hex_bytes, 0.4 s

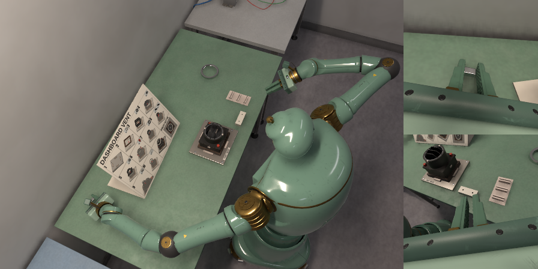R 259 1229 915, -81 57 -13, -16 1 99, 9. L -553 1382 453, -67 54 51, 60 0 80, 21. Base. Camera 1406, -4 87 49, 100 4 0

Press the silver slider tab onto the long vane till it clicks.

800800800800800800EA09717FD70D800800800EFF800800800
